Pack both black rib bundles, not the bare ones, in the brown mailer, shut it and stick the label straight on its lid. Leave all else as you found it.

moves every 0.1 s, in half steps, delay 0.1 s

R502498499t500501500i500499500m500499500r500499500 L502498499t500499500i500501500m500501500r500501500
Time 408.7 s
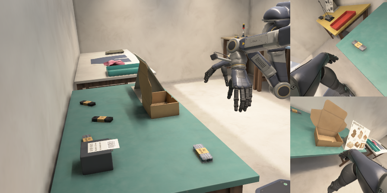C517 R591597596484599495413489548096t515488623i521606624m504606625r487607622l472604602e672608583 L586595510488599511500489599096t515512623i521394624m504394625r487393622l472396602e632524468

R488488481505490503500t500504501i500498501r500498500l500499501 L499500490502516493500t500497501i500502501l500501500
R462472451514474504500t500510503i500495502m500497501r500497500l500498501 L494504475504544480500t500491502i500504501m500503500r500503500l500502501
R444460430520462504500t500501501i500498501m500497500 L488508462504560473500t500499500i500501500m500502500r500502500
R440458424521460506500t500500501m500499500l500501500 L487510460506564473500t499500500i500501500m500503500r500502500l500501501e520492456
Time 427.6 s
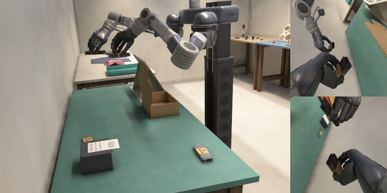C517 R428546620443582498494493400034t514524624i521573625m504574626r488568622l472570609e482517720 L465546581449581472556506417034t514474623i521425625m504424625r488431621l472429609e539543515

R504496500
L504500500
hold
hold
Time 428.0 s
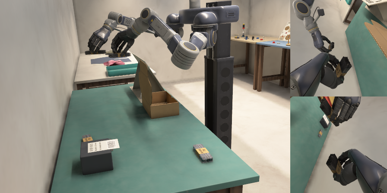C517 R428546620443582498493493400034t513524624i521573625m504574626r488568622l472570609e482517720 L466547581449581472555506417034t514474623i521425625m504424625r488431621l472429609e539543515

hold
Re495516498
Re490530494
Re487542493
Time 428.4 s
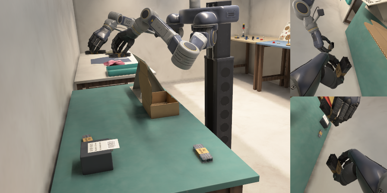C517 R428546620443582498493492400034t513524624i521573625m504574626r488568622l472570609e482518720 L466547581449581472555506417034t514474623i521425625m504424625r488431621l472429609e539543515

hold
hold
hold
hold
B499501499
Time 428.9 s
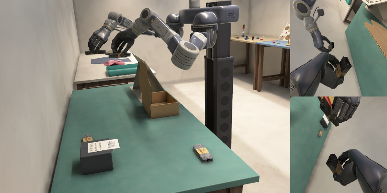C517 R428546620443582498493492401034t513524624i521573625m504574626r488568622l472570609e480523719 L466547581449581472555506417034t514474623i521425625m504424625r488431621l472429609e539543515

B496504496
B490510492
L506496499500500500500 B483516487
B477522481
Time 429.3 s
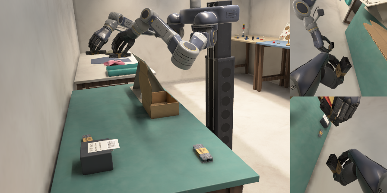C517 R429546621443582498492492401034t513524624i521573625m504574626r488568622l472570609e484523719 L467547582449581473554506416034t514474623i521425625m504424625r488431621l472429609e540543514

B472527476
B467532473
B462537469
B459541465
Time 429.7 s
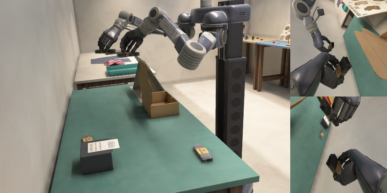C517 R444546623443582502485492401034t513524624i521573625m504574626r488568622l472570609e504523717 L478547581447581476549506413034t514474623i521425625m504424625r488431621l472429609e546543509

R505498497 B456544463
B454546461
B452548459
Rt502525492i500488498m500487496 B451549458
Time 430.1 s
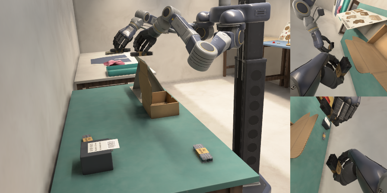C517 R466546624443582509475492404034t513524624i521573625m504574626r488568622l472570609e536523711 L496547578445581482539506408034t514474623i521425625m504424625r488431621l472429609e554543499

B451550458
B451549458
B452548459
B454546462
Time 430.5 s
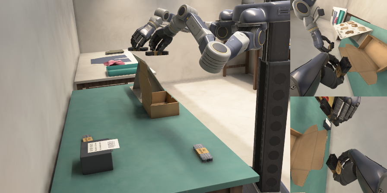C517 R491546622445582516462492408034t513524624i521573626m504574626r488568622l472570609e572523700 L515547573443581490526506404034t514474623i521425625m504424625r488431621l472429609e563543488

B457543464
B461539466
B465535470
B469530474
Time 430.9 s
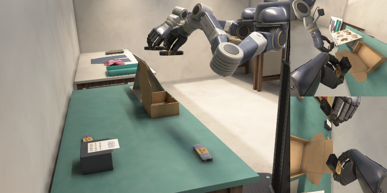C517 R513546618447582522452493412034t513524624i521573626m504574626r488568622l472570609e602523686 L531546566442581496515506401034t514474623i521425625m504424625r488431621l472429609e569543476

Lt503475493i499518496m501508499 B474525478
B479520482
B485515488
B491508493
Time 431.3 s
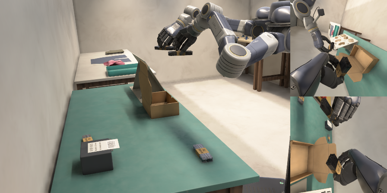C517 R526546614449582526446493416034t513524624i521573626m504574626r488568622l472570609e619523676 L540547561442581500508506401034t514474624i521425625m505424625r488431621l472429609e572543469

hold
hold
hold
hold
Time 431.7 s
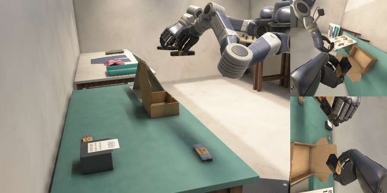C517 R528546614449582526445493417034t513524624i521573626m504574626r488568622l472570609e622523674 L542547561442582501507506400034t514474624i521425625m505424625r488431621l472429609e573543468

hold
hold
hold
hold
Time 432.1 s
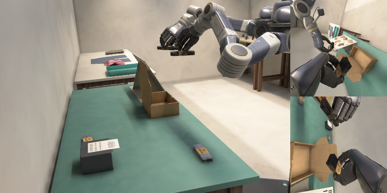C517 R528546614449582526445493417034t513524624i521573626m504574626r488568622l472570609e623523674 L542547561442581501507506400034t514474624i521425625m505424625r488431621l472429609e573543468

Lt504475491m500508498
E512500
E538500
E572500
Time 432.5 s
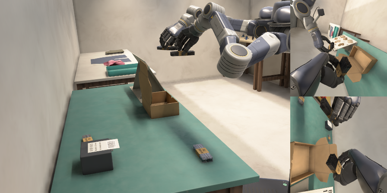C517 R528546614449582526445493417034t513524624i521573626m504574626r488568622l472570609e622523674 L542547561442581501507506400034t515474624i521425625m505424625r488431621l472429609e573543468

E602501
E620501
E621501
E604500
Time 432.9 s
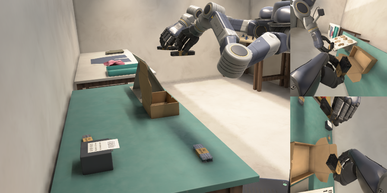C517 R528546614449582526445493417034t513524624i521573626m504574626r488568622l472570609e623523674 L542547561442581501507506400034t516474624i521425625m505424625r488431621l472429609e573543468

Lt501475492 E571500
hold
hold
hold
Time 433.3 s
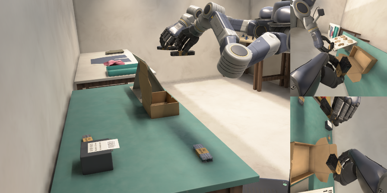C517 R528546614449582526445493417034t513524624i521573626m504574626r488568622l472570609e623523674 L542547561442581501507506400034t515474624i521425625m505424625r488431621l472429609e573543468

hold
hold
hold
R502504500500498500500 L502504500
R491544504500486500500 L495538503500496500500
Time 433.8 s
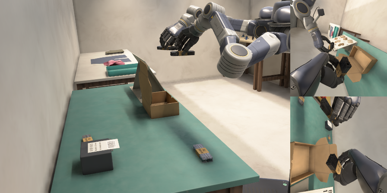C517 R528546614449582526445493417034t513524624i521573626m504574626r488568622l472570609e622523674 L542547561442581501507506400034t514474624i521425625m505424625r488431621l472429609e573543468

R479588509500476502500e497574505 L485576505500490500500
R474610510500470502500e498588500 L479594509500488502500
R474610510500470502500e494590491 L479596507500488502500e519560502
R474608510500470502500e492590481 L481594506500488502500e521558503
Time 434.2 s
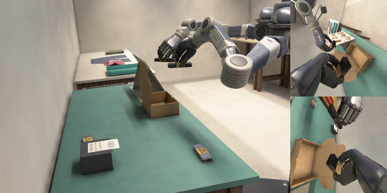C517 R523566615445582517461493408034t513524624i521573626m504574626r488568622l472570609e622536675 L538564562442581497514506401034t514474624i521425625m505424625r488431621l472429609e575552468

R475606510500468502500e488582474 L483594506500488502500e522554507
R475610510502468502500e484578467 L483596506500488500500
R473606508502470502500e479566460 L481594506500488500500
R474604504500476502500e475560454 L481596506500490502500
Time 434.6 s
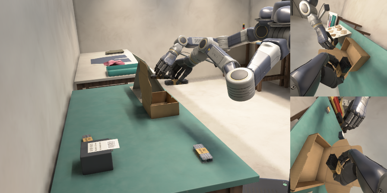C517 R517590617442581504484493402034t513524624i521573626m504574626r488568622l472570609e620555669 L533585563442581491523506403034t514474624i521425625m505424625r488431621l472429609e579565469

R475600497500482502500e473550451 L483588506500490502500
R477596491500488502500e471538451 L491554504
R477590487502494502500e470532449
R483580487502498502500e475528454
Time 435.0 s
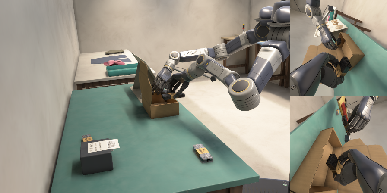C517 R510615616441581496496493400034t513524624i521573626m504574626r488568622l472570609e613568657 L529600565442581488529506404034t514474624i521425625m505424625r488431621l472429609e584575472

R490570490e481524459
R495558495e486518466
R500548498t501519495i500491498m501490496e490514474
R502526500t500507499i500497500m500496499
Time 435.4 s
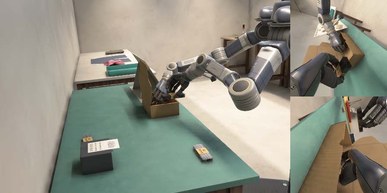C517 R508628614441581496496493400034t513524624i521573626m504574626r488568622l472570609e611571651 L530600565442581488529506404034t514474624i521425625m505424625r488431621l472429609e584575472

Rt500499500i500501500m500501500r500501500l500501500
Rt500498500i500502500m499502500r500503500l500503500 L502498500
Rt500497500i500504500m500503500r500504500l500504500
Rt500497500i500505500m500504500r500505500l500505500
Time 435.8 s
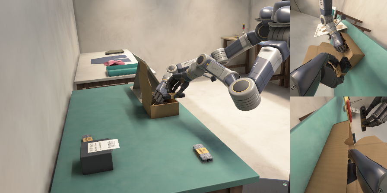C517 R508630614441581496496493400039t513521624i521575625m504576626r488571622l472573609e610572649 L530600565442581488529506404034t514474624i521425625m505424625r488431621l472429609e584575472

Rt501492500i501509500m500505500r500510500l500509500
Ri501509500m500503500l500508500
Rt502493500
Ri500503500
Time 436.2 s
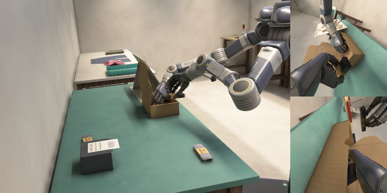C517 R508630614441581497496493400052t513515624i521584625m504580626r488580622l472581609e610572649 L530600565442581488529506404034t514474624i521425625m505424625r488431621l472429609e584575472

Rt503496501i500499500
Ri500496500
hold
Rt503497500i500497500
Lt503475491
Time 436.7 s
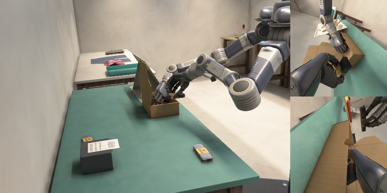C517 R508630614441581497496493400052t514513625i521580625m504580626r488580622l472582609e610572649 L530600564442581488529507404034t514474624i521425625m505424625r488431621l472429609e584575472

Rt504498500
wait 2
L500496502
Rt504498500
hold
L502498500
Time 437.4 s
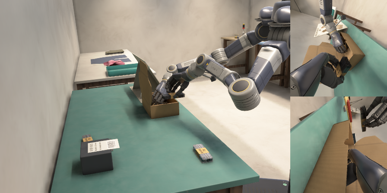C517 R507630614441581497496493400052t514513624i521580625m504580626r488580622l472582609e610572649 L529600565442581488529506404034t515474624i521425625m505424625r488431621l472429609e584575472

hold
R504480501
R507444503
R513410505498502500500t499501500i500499500m500499500
R525394509494506499500t497502500e524468552
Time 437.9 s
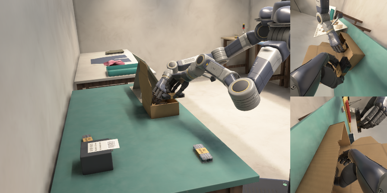C517 R508622614441581497496493400054t518512624i521580625m504580626r488580622l472582609e611571652 L529600565442581488529506404034t515474624i521425625m505424625r488431621l472429609e584575472

R531394503485518499500t497503500i500499500r500498500l500499500e537474555
R535404490475534499500t499511499i500494499m500497499e550490550
R536416480467544499500t500501500i500499500m500499500r500496500l500497500e553498544
R534426476465548500500t500509499i500495500m500496499
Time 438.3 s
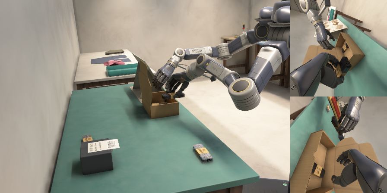C517 R514600614440580497478480405044t515518624i521576625m504578625r488579622l472581609e620566664 L529600565442581488529506404034t515474624i521425625m505424625r488431621l472429609e584575472

R533432474465548500500t500499500i500500501m500500501r500497500l500496500e539494528 L495500515
R533434472465544500500t500509499i500496500m500498500r500498500e535520509 L481502551
R533436472465542500500t500500501m500496500r500497500l500497500e529558481 L471504580
R531434475463546500500t500504500i500496499m500498499e519578459 L468508593
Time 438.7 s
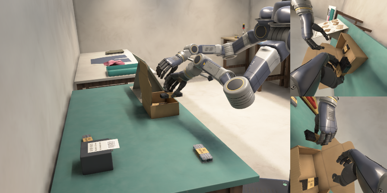C517 R521585608440580497448458426038t515523624i521574625m504576626r488575622l472577609e629567670 L526601572442581488529506404034t515474624i521425625m505424625r488431621l472429609e581574476

R532428477463550500500t501510498i500493499m500496499r500496500l500497500e507578441 L466514594
R534426476463552500500t500502500i500499500m500499500e491568430 L463530582
R533428474463552498500t500507499i500497500m500497500r500497500l500496500e474550430 L463548564m499509497
R533428474465552498500t499496502i500500501m500497501e457528434 L466566538502500502500
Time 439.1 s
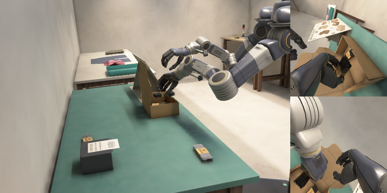C517 R528570603439579497427442464028t516528623i521569625m504573625r488571622l472574609e632583658 L518606591443581487529506404034t515474624i521425625m505424625r488431621l472429609e572572495

R533428474465552500500t500502500i500498500m500499500r500497500l501497500e443508439 L471576517
R533428472463552500500t501511497i500493498m500497499e428488442 L480574504
R531434473467546499500t500502500i500498500m500499500 L490564500
R519460483481528498500t500507498i500496499m500497499l500499500 L496554499
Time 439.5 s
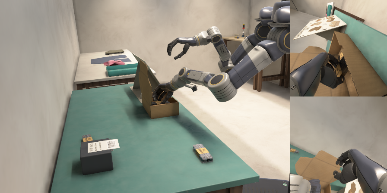C517 R535554598438578499422438510019t516534623i521565624m504570625r488568622l473571609e620586645 L512622595442581488529506405034t515474624i521425625m504424625r488431621l472429609e573576502

R507488492t499491502i500503501m500498501 L500544498t501482495i499513498m500506499
L502524500t500495499i500504500m500502500
Ri500503501 Lt500501500i500499500m500499500r500499500l500499500
L504500499t501502500i500498500m500498500r500497500l500497500
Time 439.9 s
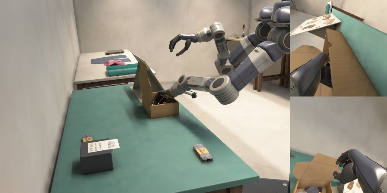C517 R536551597439579499423440520025t515528624i521567625m504568625r488568622l473570609e614583641 L511630595442581488529507405036t514475624i521424626m504423625r488431621l472429609e576580504

Lt501503500i500497500m500497500r500496500l500496500
Lt501505500i500496500m500496500r500494500l500494500
R504498499 Lt501511500i500494500m500495500r500492500l500492500
Lt501512500i500496500m500498500r500493500l500493500
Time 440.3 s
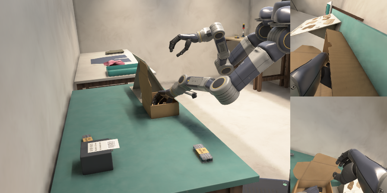C517 R536552597439579500422440520026t515526624i521567625m504567625r488568622l473570609e614583641 L511630595442581488529507405043t514478624i521421626m504420625r488425622l472424609e576580504

R502498500 Lt501512500i501500500m500502500
Li500503500
L502492498500498500500t501502501
L503460497504492501500t501493501i500501500
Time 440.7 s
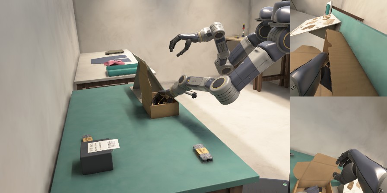C517 R536551597439579500422440519026t515526624i521567625m504567625r488568622l473570609e614583641 L512630595442581488529507405055t514490624i521419626m504420625r488420621l472418609e576580504

L508428498513484501500t501485499i500503499m500501499r500502500l501501500
L518422498522470499500t501478497i500507499m500503499e510512498
L524432499531458499500t500499500i500502500m500501500r500503500l500502500e523526509
L526446506535452502500t500507501m500502501l500502500e528534524
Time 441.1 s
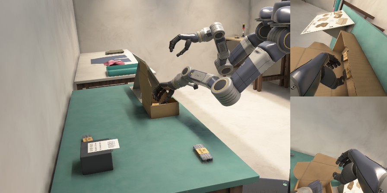C517 R536551597439579500422440519026t515526624i521567625m504567625r488568622l473570609e614583641 L514616594444582489545518412034t516473623i521425625m504422625r488421622l473419609e577581502

L526460517533452503500t499509501i500499500m500502500r500502500l500503500
L527478531533452501500i500501500m500502500l500502500
L530492541533454501500i500501500m500501500r500502500l500502500
L531500546531454501500t500495500i500502500
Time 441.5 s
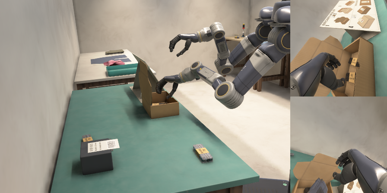C517 R536551597439579500422440519026t515526624i521567625m504567625r488568622l473570609e614583641 L520609600448585492574540446042t515482624i521424625m504424625r488424622l472422609e584588514

L529500547531454501500t500498500i500503500m500503500r500503500l500502500
L529498547533454503500t501492499i500504499l500502500
L529500547533454503500t500499500i500503500m500503500r500503500l500503500
L529502547533454501500t500496500i500502500m500501500
